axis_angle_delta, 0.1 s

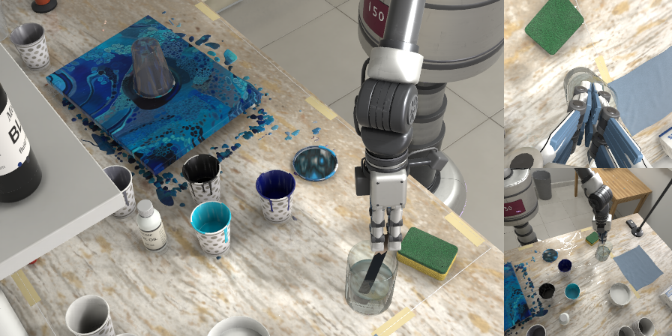R 545 405 149, 12 23 -97, 60 76 25, 1. Camera 1056 825 1133, -34 -54 -77, -80 60 -6

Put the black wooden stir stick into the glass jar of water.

position: 0.0 0.0 0.0; gripper: 0.0
